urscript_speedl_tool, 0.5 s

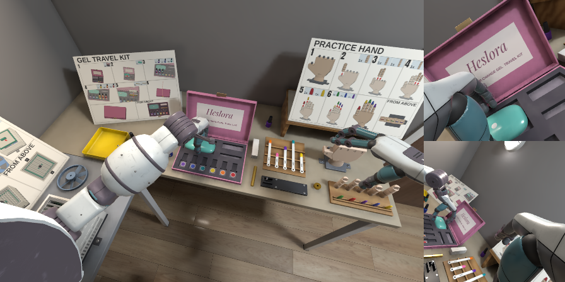R 389 490 281, -20 91 37, -44 -42 80, 119, tips 21 -14 152, 30 130 154, 6 130 155. L -46 703 499, 1 100 0, -23 0 -97, 70, tips 22 -13 153, 30 -103 155, 6 -103 155. Base. Head 13 54. Camera 742, 0 81 58, 100 0 0

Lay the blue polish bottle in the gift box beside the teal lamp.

speedl(in_tool([0.000, 0.000, 0.000, 0.00, 0.00, 0.00]), a=5) # right
rq_move(0) # right
set_thumb([0.000, 0.000, 0.000]) # right
set_index([0.000, 0.000, 0.000]) # right
set_middle([0.000, 0.000, 0.000]) # right
speedl(in_tool([-0.003, 0.005, -0.050, 0.01, -0.02, 0.03]), a=5) # left
rq_move(104) # left
set_thumb([0.000, 0.000, 0.000]) # left
set_index([0.000, 0.000, 0.000]) # left
set_middle([0.000, 0.000, 0.000]) # left
set_base([0.000, 0.000, 0.000])
set_head([0.00, 0.00])
